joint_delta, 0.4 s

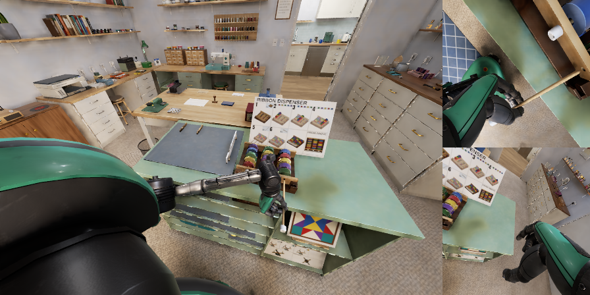R joints -23 131 34 112 98 -52 51, 516 -223 384, -1 0 -100, 100 2 -1, 46, tips 15 5 124, 15 89 126, 7 44 74, -10 40 66, -22 39 60. L joints 30 29 -48 102 43 -86 158, 463 39 48, 28 -72 -63, 20 -60 77, 5, tips 15 -35 124, 23 -55 126, 6 -55 126, -10 -41 61, -21 -40 55. Torso joints 375. Base. Head 36 38. Camera 106 51 595, 61 46 -64, 59 -81 -2

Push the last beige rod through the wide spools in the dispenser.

R500500500500500500500501i500501500m500500499l500500500 L512493505477504501487495t501496499i500501499m500503499r500500500l500501501 B500500500
